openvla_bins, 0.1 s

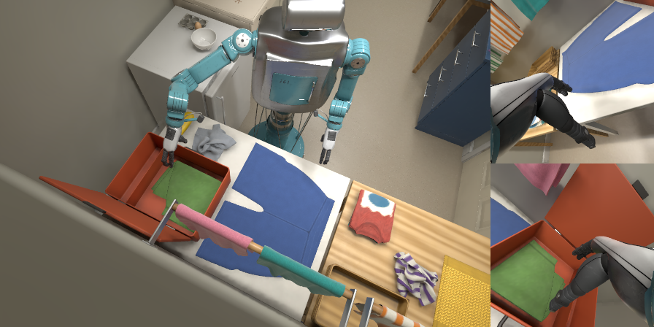R -268 -42 1085, -1 41 91, -43 82 -38, 96, tips 15 -12 123, 21 106 124, 4 106 125. L 365 -60 1296, -2 41 91, 12 -90 41, 96, tips 15 12 123, 21 -106 124, 4 -106 125. Base. Camera 1278, 2 -41 -91

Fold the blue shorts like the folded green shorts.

128 128 128 128 128 128 255 128 128 128 128 128 128 128 128 128 128 128 128 128 128 128 255 128 128 128 128 128 128 128 128 128 129 132 126
